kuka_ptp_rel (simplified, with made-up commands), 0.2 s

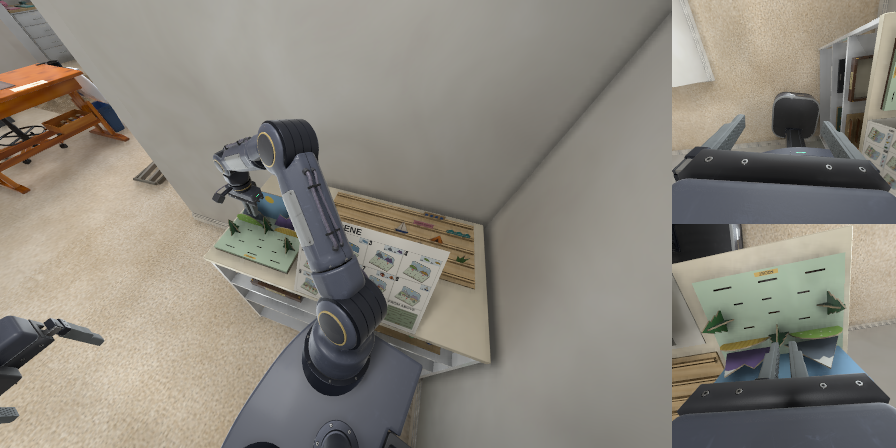R joints 12 43 -4 72 -19 61 76, 558 -364 974, 0 0 -100, 99 13 0, 13. L joints -30 16 -12 96 -16 76 23, 420 150 1153, 0 0 -100, 0 -100 0, 110. Torso joints 582. Base. Head -58 52. Camera 13 -65 1590, 33 -52 -79, -85 -53 0

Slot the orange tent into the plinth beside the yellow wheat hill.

R: PTP_REL {A1 2.22, A2 -6.47, A3 -1.64, A4 8.83, A5 0.43, A6 -3.76, A7 0.54}
